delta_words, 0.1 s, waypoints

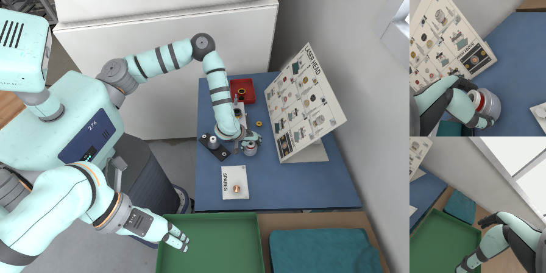R -134 450 83, 0 100 0, 91 0 -41, 81, tips 13 -10 103, 18 89 104, 3 90 105. L 107 768 469, 0 100 0, -94 0 -33, 52, tips 13 -7 105, 18 -72 106, 3 -71 105. Base. Camera 801, -9 82 57, 99 11 0

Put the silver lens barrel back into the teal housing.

R away 1 tipaway 0 L up 25 away 1 close 15t501479497i499514499m500508499
